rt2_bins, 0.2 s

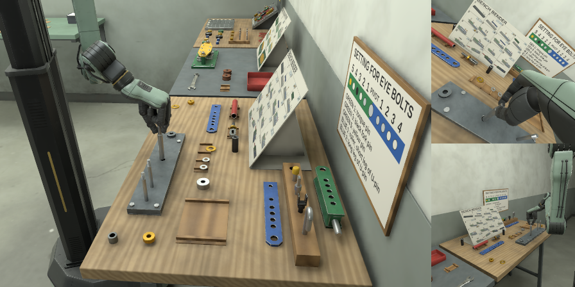R 263 -354 132, 6 -1 -100, 94 -32 6, 0, tips 21 44 148, 23 69 151, 8 54 76, -14 52 67. Base. Camera 210 -1308 626, 20 84 -50, 97 -24 -1

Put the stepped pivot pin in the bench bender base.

0 128 129 124 128 128 128 255 128 128 128 128 128 128 128 128 128 128 128 128 128 128 128
